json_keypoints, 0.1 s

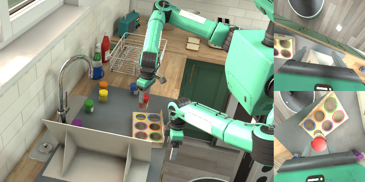R 548 -133 189, 0 1 -100, 68 74 1, 47. L 508 199 165, 1 0 -100, 20 98 0, 90. Base. Camera 935 1098 1071, -23 -81 -55, -97 21 9
{"right": {"points": [547.7, -133.4, 309.5, 525.4, -157.5, 189.2, 570.8, -107.9, 189.7]}, "left": {"points": [506.6, 199.6, 284.7, 518.3, 253.4, 164.7, 496.8, 145.4, 164.7]}, "base": [0.0, 0.0, 0.000]}

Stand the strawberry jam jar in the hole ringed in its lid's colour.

{"right": {"points": [562.8, -99.6, 312.4, 548.1, -122.2, 192.2, 578.8, -75.4, 192.6]}, "left": {"points": [506.6, 199.7, 284.2, 518.3, 253.6, 164.2, 496.8, 145.6, 164.2]}, "base": [0.0, 0.2, 0.000]}
